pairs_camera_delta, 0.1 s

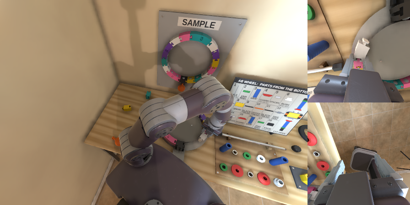R 458 486 462, 0 58 81, -25 79 -56, 94. L 323 188 740, 1 59 81, -78 -50 37, 32. Base. Head 40 54. Camera 1496, 0 -59 -81

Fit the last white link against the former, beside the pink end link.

R: position x=+0 y=+0 z=+0 rotation rx=-0.1 ry=+0.0 rz=+0.0 | L: position x=+0 y=+6 z=+9 rotation rx=+0.1 ry=-0.1 rz=+0.1 grip=-31 | base forward=+0 left=+0 turn_left=+0.0 | head pan=-0.2 tilt=+0.0
